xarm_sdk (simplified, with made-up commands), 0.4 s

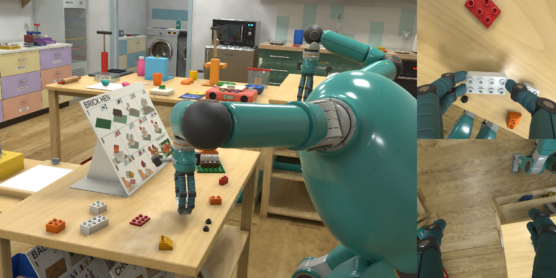R 248 -461 944, 0 1 -100, 0 100 1, 126, tips 0 -75 146, 12 74 147, -12 74 147. L 409 271 765, 1 0 -100, 62 -79 1, 58, tips 0 37 145, 12 -38 146, -12 -37 146. Base. Camera -54 1261 1251, 36 -89 -28, -92 -39 5
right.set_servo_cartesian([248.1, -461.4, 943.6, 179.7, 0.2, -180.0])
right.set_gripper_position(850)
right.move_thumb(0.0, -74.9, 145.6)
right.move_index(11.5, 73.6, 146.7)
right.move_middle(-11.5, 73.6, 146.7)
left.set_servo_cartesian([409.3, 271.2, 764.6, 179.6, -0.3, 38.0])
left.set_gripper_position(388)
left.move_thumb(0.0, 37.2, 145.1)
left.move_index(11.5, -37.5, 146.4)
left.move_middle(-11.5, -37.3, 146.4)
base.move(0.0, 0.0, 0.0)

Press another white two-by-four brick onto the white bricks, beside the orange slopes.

right.set_servo_cartesian([248.0, -461.5, 943.5, 179.7, 0.2, -180.0])
left.set_servo_cartesian([431.1, 188.7, 816.7, 179.5, -0.4, 50.7])
left.set_gripper_position(289)
left.move_thumb(0.0, 11.9, 138.4)
left.move_index(11.5, -17.5, 142.4)
left.move_middle(-11.5, -16.3, 142.4)
base.move(0.1, 0.1, 0.0)
